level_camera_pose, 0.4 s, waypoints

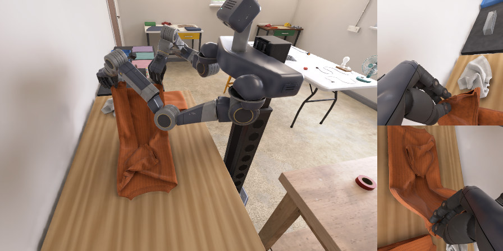R -138 417 895, -6 97 25, -47 20 -86, 0, tips 15 42 124, 25 52 126, 5 51 126, -13 47 121, -28 49 110. L -368 417 843, -6 96 27, 79 22 -58, 0, tips 16 -33 125, 25 -47 125, 4 -49 126, -12 -47 122, -28 -49 109. Base. Camera 1507, 2 62 78, 100 -4 0
R466604474494597525453520414000t500500500i500500500m500500500r500500500l500500500 L408604461494596527579522442000t500500500i500500500m500500500r500500500l500500500 B500500500

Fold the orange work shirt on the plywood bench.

R469606459494596528453522414000t503525488i496486494m500491495l500501500 L411606446493595532579525443000t502471489i494512494m501509495l500501500
